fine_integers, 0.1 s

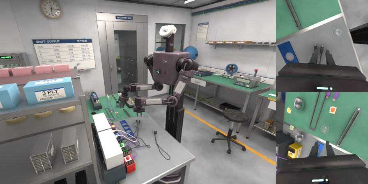R 381 -321 133, 28 -6 -96, -93 -26 -25, 25. L 285 -144 76, -16 -19 -97, -78 63 0, 25. Base. Camera 997 784 790, -56 -74 -36, -79 61 -2
38050,-32118,13301,-23635,18325,-3838,2484,28521,-14352,7556,12575,-26211,1567,2487,0,0,0

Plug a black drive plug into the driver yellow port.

38032,-32119,13303,-23636,18324,-3841,2484,28513,-14297,7341,12518,-26232,1541,2187,11,2,0
